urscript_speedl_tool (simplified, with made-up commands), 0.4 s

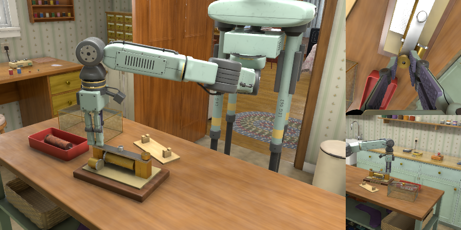R -208 383 796, 0 100 0, -15 0 -99, 23. Base. Camera 1331, 1 36 93, 100 -2 0

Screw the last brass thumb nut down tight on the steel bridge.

speedl(in_tool([0.001, 0.001, 0.000, 0.00, -0.01, 2.07]), a=5)
rq_move(223)
set_base([0.000, 0.000, 0.000])
